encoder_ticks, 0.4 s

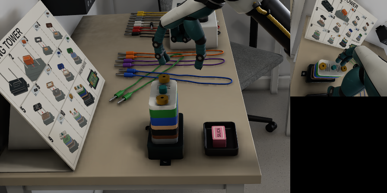R joints 35 -8 102 -27 -103 20, 534 -243 1080, 0 0 -100, 85 -53 0, 60, tips 15 9 124, 24 84 125, 6 84 125, -10 40 66, -21 39 60. Torso joints 424. Base. Camera 599 524 1441, 1 -87 -50, -100 3 -8
2445,1957,3209,1738,882,2278,60,15,9,124,24,84,125,6,84,125,-10,40,66,-21,39,60,424,0,0,2048

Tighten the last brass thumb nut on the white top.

done
